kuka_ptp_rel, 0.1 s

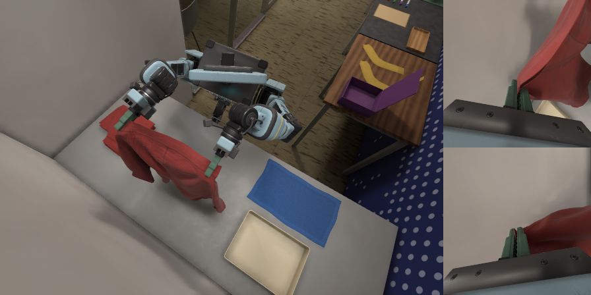R joints 159 7 -75 54 -138 84 -42, 709 -123 1338, 94 -25 -25, -26 -1 -97, 3. L joints 157 27 -71 66 68 -77 -48, 700 197 1297, 89 -11 -44, -45 -12 -88, 3. Torso joints 278. Base. Camera 870 302 1907, -40 -16 -90, -45 89 4

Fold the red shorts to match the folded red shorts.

R: PTP_REL {A1 -0.19, A2 -0.11, A3 -0.05, A4 -0.16, A5 0.09, A6 0.02, A7 -0.07}
L: PTP_REL {A1 0.28, A2 -0.39, A3 -0.15, A4 -0.66, A5 -1.45, A6 0.35, A7 -0.95}
L: GRIP(1.2)
